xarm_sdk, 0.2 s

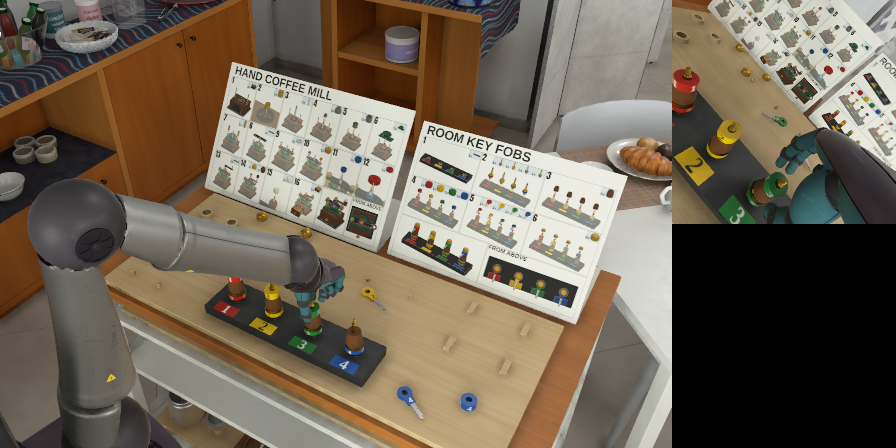R 479 26 928, 1 0 -100, 88 47 1, 41, tips 15 19 124, 24 75 126, 6 75 125, -10 40 65, -22 39 59. Base. Camera -104 -610 1783, 56 55 -61, 69 -72 -1
arm.set_servo_cartesian([479.4, 26.4, 927.8, 179.3, 0.3, 117.8])
arm.set_gripper_position(363)
arm.move_thumb(14.9, 18.7, 124.5)
arm.move_index(23.9, 74.6, 125.5)
arm.move_middle(6.2, 74.9, 125.3)
arm.move_ring(-9.7, 40.0, 64.6)
arm.move_little(-21.6, 39.4, 58.9)
base.move(0.0, 0.0, 0.0)

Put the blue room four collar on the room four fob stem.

arm.set_servo_cartesian([480.8, 20.9, 952.5, 179.3, 0.3, 117.7])
arm.set_gripper_position(362)
arm.move_thumb(15.0, 18.5, 124.6)
arm.move_index(23.9, 74.4, 125.5)
arm.move_middle(6.7, 74.9, 125.3)
arm.move_ring(-9.7, 40.1, 65.4)
arm.move_little(-21.4, 39.3, 59.1)
base.move(0.0, 0.1, 0.0)
